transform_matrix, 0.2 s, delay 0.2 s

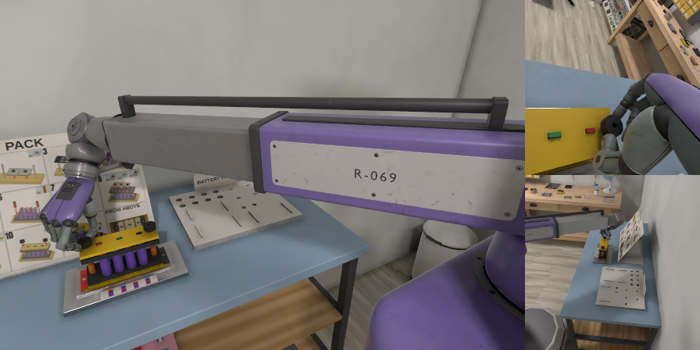R 609 464 922, 0 -1 -100, -76 65 0, 8, tips 17 28 104, 18 66 105, 7 36 87, -9 32 78, -19 32 70. Base. Camera -9 409 1317, 79 -45 -42, -50 -87 0
matrix: -0.647 -0.763 -0.002 0.609 -0.763 0.647 -0.008 0.464 0.007 -0.004 -1.000 0.922; gripper: 0.008; thumb: 0.017 0.028 0.104; index: 0.018 0.066 0.105; middle: 0.007 0.036 0.087; ring: -0.009 0.032 0.078; little: -0.019 0.032 0.070
base: 0.000 0.000 0.000

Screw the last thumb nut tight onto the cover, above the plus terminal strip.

matrix: -0.945 -0.328 -0.001 0.610 -0.328 0.945 -0.005 0.462 0.002 -0.004 -1.000 0.921; gripper: 0.000; thumb: 0.018 0.034 0.101; index: 0.019 0.057 0.101; middle: 0.007 0.034 0.083; ring: -0.008 0.031 0.074; little: -0.017 0.032 0.067
